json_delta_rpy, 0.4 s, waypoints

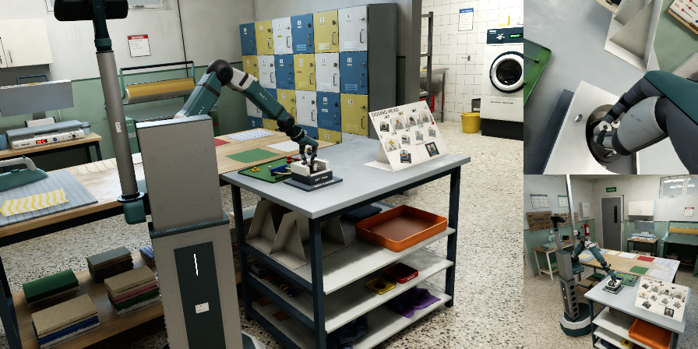R 217 -596 100, 17 0 -99, 0 -100 1, 4, tips 15 33 125, 16 60 126, 7 45 63. Base. Camera -1511 136 624, 92 -27 -29, -31 -95 -8

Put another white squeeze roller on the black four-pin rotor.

{"arm": {"position": {"x": 0.1, "y": -0.2, "z": -9.0}, "rotation": {"roll": 0.0, "pitch": -0.1, "yaw": 0.1}, "grip": 0.00, "thumb": {"thumb_x": 0.8, "thumb_y": 10.9, "thumb_z": -2.9}, "index": {"index_x": 1.6, "index_y": -10.6, "index_z": -3.4}, "middle": {"middle_x": 0.0, "middle_y": 0.0, "middle_z": -0.1}}}
